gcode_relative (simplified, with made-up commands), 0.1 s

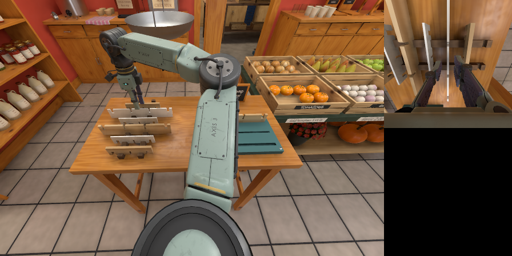R 746 244 95, 0 0 -100, 100 3 0, 28. Base. Head 0 48. Camera 235 0 496, 67 0 -74, 0 -100 0

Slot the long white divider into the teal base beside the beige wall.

G91 G1 X0.0 Y0.1 Z-11.3
